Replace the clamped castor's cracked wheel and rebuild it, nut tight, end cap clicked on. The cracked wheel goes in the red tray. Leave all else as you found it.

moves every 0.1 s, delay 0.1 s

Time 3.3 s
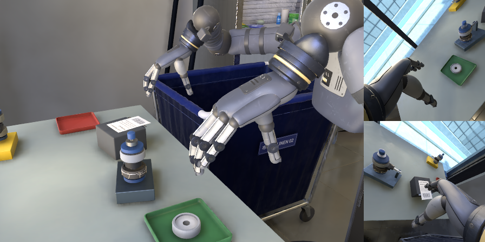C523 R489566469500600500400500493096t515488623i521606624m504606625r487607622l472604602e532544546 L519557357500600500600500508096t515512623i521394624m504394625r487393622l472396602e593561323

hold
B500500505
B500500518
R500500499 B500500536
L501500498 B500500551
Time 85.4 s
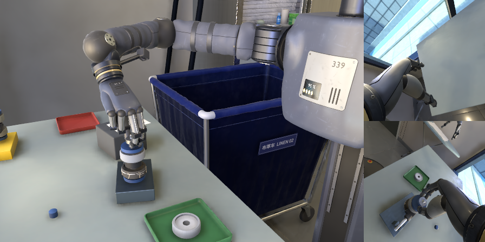C523 R469578417500600501540501408027t515525625i524568626m507566626r490543556l478542551e484529510 L554557306500600500585500552096t515512623i521394624m504394625r487393622l472396602e635560309

R501499500499546500500l500499503
R501499500499543500500r500498507l501498506e509487516
R501499500499529500500
R500499499500513500500r500499504l501499504
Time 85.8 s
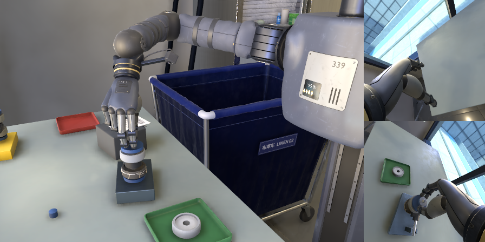C523 R469577417500600500487500401027t515526625i524568626m507568626r490541562l479540556e488526518 L554557306500600500585500552096t515512623i521394624m504394625r487393622l472396602e635560309

Rr500500502l500500502
Rl500500501
Ri499495500m500497500r500500502l500500501
Ri499492500m500494500l500500501
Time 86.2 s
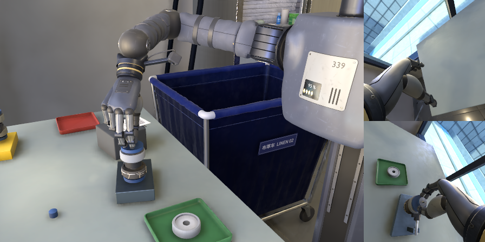C523 R469577416500600500481500402027t515526625i524568626m507568626r490541564l479539558e488525518 L554557306500600500585500552096t515512623i521394624m504394625r487393622l472396602e635560309

R501500500500499500500i500492499
R500501500500498500500i500497499m500494500
R500501501500496500500t500506499i500496499m499498499
R500500501500490500500t501511498i499494499m499497498r500500498l501500498
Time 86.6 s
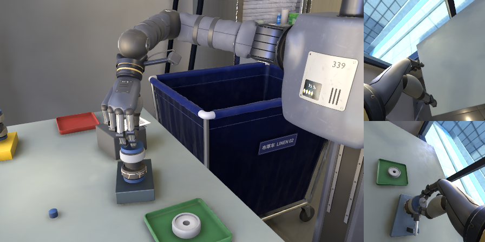C523 R469577416500600500483500401022t515525625i524562626m507563626r490540566l478539559e488525518 L554557306500600500585500552096t515512623i521394624m504394625r487393622l472396602e635560309

R500500501500482499500t501514497i499492498m499495497r500500497
R500500500500472500500t500510498i499494498m500495498l501500497
R500500500500463500500r500500497
R500499500500458500500r500500497l500500498e490507477
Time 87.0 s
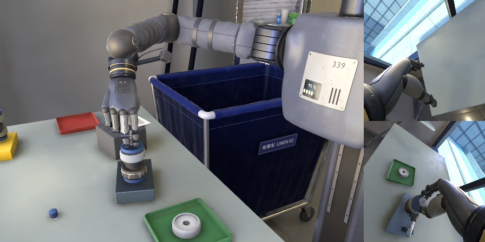C523 R469577416500600500514500401020t516528625i525561626m506563625r490540563l479539557e487527516 L554557306500600500585500552096t515512623i521394624m504394625r487393622l472396602e635560309

R500499500500457500500t499510497i498493498m500495498r500500497l500500498
R499498500500457500500t499511497r500500497l500500498
R499498500500457500500t500512496m500494497l500501498e490503463 L500500500
R499498500500457500500t500513496i498492497r500501497l500501498
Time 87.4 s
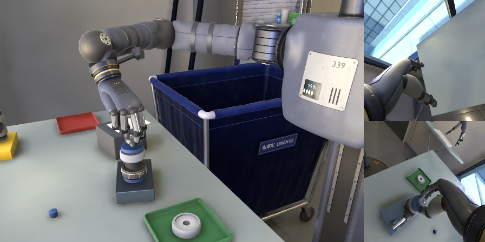C523 R469577417500600500570500428020t515528624i524561626m506563626r490540560l479540554e482531504 L554557306500600500585500552096t515512623i521394624m504394625r487393622l472396602e635560309

R499498499500457500500l500501498
R500499499500469500500t500512497l500501498e497498471
Rr499501499
hold
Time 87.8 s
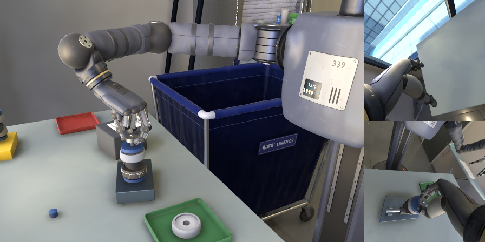C523 R469576417501600499596499472019t516528624i524561626m506563625r490541557l478541551e480531489 L554557306500600500585500552096t515512623i521394624m504394625r487393622l472396602e635560309

R499499500501500501500
Rm500494498r500501499
hold
hold
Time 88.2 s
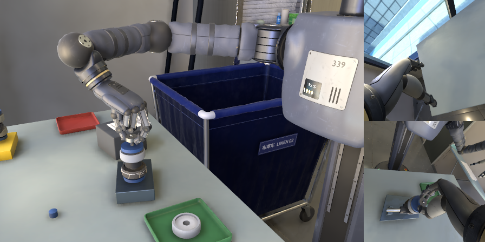C523 R469576417501600500596499472019t516528624i524561626m506563625r490542556l478541551e480530488 L554557306500600500585500552096t515512623i521394624m504394625r487393622l472396602e635560309

R499494499
R499486499
R500474499
R499463499
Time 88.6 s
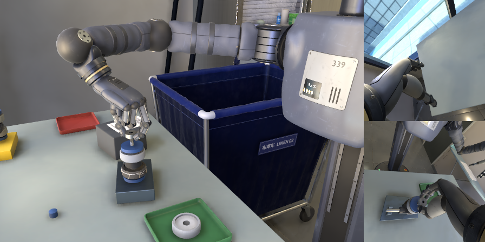C523 R469573417501600500596499472019t516528624i524561626m506563625r490542556l478541551e480530488 L554557306500600500585500552096t515512623i521394624m504394625r487393622l472396602e635560309

R496458501500505501500
R493459502500511501500e503479503
R490468503500516500500
R487479503500519500500
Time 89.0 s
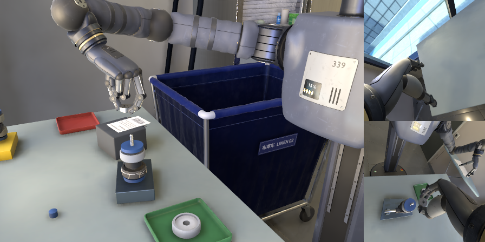C523 R466554417500600500591500459019t515528624i524561625m506563625r490542556l478541551e481521489 L554557306500600500585500552096t515512623i521394624m504394625r487393622l472396602e635560309

R486488503500520500500
R487492503500519500500
R487494503500519500500
R487496503500519500500
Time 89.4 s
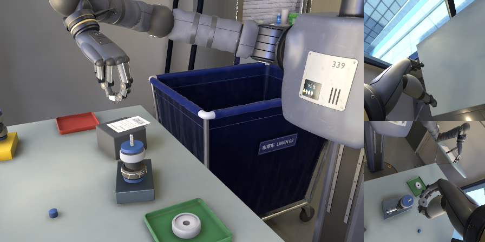C523 R461551418500600500578500437019t515528624i524561625m506563625r490542556l478541551e481520493 L554557306500600500585500552096t515512623i521394624m504394625r487393622l472396602e635560309

R488498502500519501500e504496515
R487499503500519501500
R487499503500519500500
R487500503499519500500
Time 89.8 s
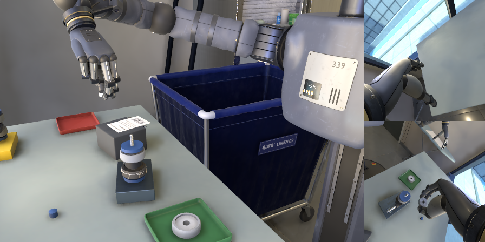C523 R456550419500600501557500418019t515528624i524561625m506563625r490542556l478541551e483519498 L554557306500600500585500552096t515512623i521394624m504394625r487393622l472396602e635560309

R487501502499519500500
R487502503500520500500
R488503503500520500500
R488504503500519501500e504497512
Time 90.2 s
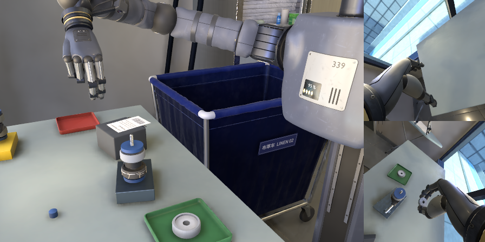C523 R449551420500600500528500404019t515528624i524561625m506563625r490542556l478541551e484519505 L554557306500600500585500552096t515512623i521394624m504394625r487393622l472396602e635560309

R487506503500519501500e504496511
R487508503500519500500
R488516502500519500500
R487523502500519500500
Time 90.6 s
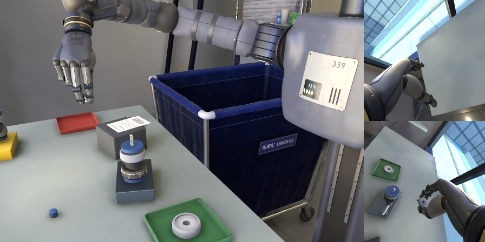C523 R445553421500600500503500400019t515528624i524561625m506563625r490542556l478541551e485519508 L554557306500600500585500552096t515512623i521394624m504394625r487393622l472396602e635560309

R490535502500514500500
R495547502500507500500e500514507
R499554501e499518505
R500554500e499519503
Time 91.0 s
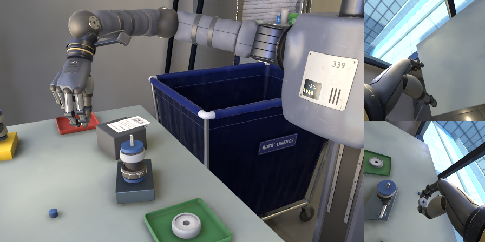C523 R441573422501600500486500401019t515528624i524561625m506563625r490542556l478541551e485525512 L554557306500600500585500552096t515512623i521394624m504394625r487393622l472396602e635560309

R500555500500500501500e498519500
R500554500e498520499
R501552500e497520496
R500548500e498518496
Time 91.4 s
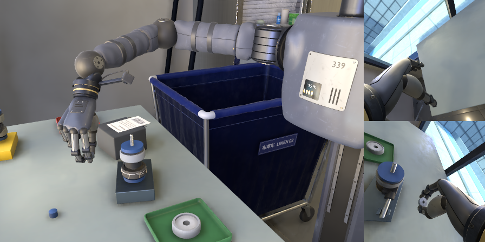C523 R441594422500600501486501401019t515528624i524561625m506563625r490542556l478541551e485531511 L554557306500600500585500552096t515512623i521394624m504394625r487393622l472396602e635560309

R500538500e499515496
R500527500e500512498
R500517500e499507497
R501510500
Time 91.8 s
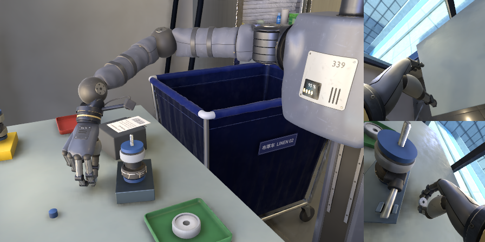C523 R441609422500600500486500401019t515528624i524561625m506563625r490542556l478541551e484539509 L554557306500600500585500552096t515512623i521394624m504394625r487393622l472396602e635560309

R500504500
hold
hold
Rt500512497i499494498m500494498r500501500
Rt500505499i500497499m500497499
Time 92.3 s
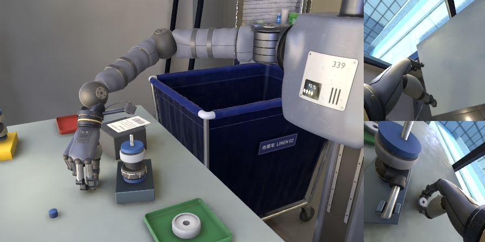C523 R441610422500600500486500401019t515528624i524561625m506563625r490543556l478541551e484539509 L554557306500600500585500552096t515512623i521394624m504394625r487393622l472396602e635560309

Rt500499500i500501500m500501500r500499500
Rt500498500i500502500m500502500r500499500
Rt500497500i500503500m500503500
Rt500497500i500504500m500504500
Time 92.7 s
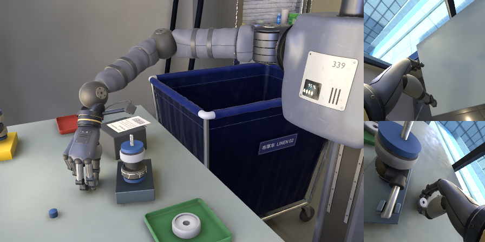C523 R441610422500600500486500401024t515525624i524562625m506565625r490542556l478541551e484539509 L554557306500600500585500552096t515512623i521394624m504394625r487393622l472396602e635560309

Rt500491500i500514500m500509500r500499502l500499502
Rt500484500i501524499m500517500r500499506l500498505
Rt500485500i500528498m500517500l500499504
Ri499518499m500513500
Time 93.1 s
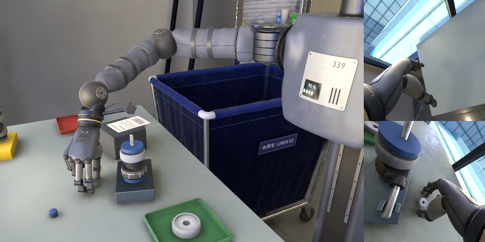C523 R441610422500600500486500401058t515511624i525586625m506581625r490541561l478540555e484539509 L554557306500600500585500552096t515512623i521394624m504394625r487393622l472396602e635560309

Ri499502501m500508500r500500502l501500502
Ri500495501m500505500r500500502
Ri500494501m500504500r500500502
R500493500m500502500r500500502l500500502
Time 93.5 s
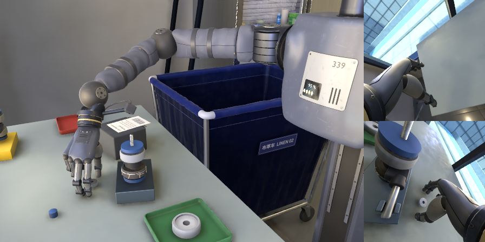C523 R441610422500600500486500401066t514507624i524588625m506588625r490541563l479539557e484539509 L554557306500600500585500552096t515512623i521394624m504394625r487393622l472396602e635560309

R500483500r500500502
R500469500m500498500l500500502
R501458500m500497500r500499501
R505451499500504500500m500497500e503477507
